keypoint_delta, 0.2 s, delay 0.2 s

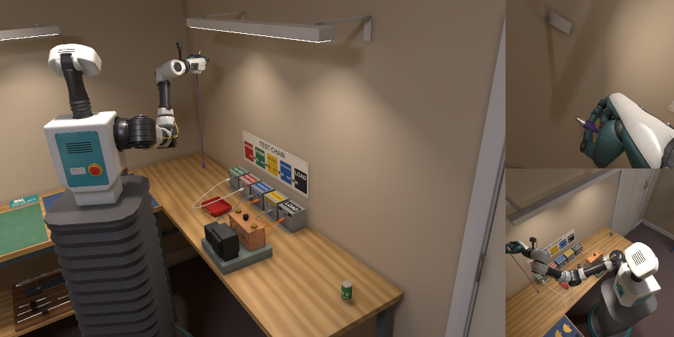R -279 298 1997, -5 -13 99, 97 23 8, 3, tips 18 33 106, 18 58 108, 7 46 62, -10 43 55, -22 42 50. Base. Camera 997, -3 41 91, 100 6 0

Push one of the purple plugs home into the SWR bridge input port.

R500500500505501501496499500t501507497i502492496m500500500r500500500l500500500 B534521505
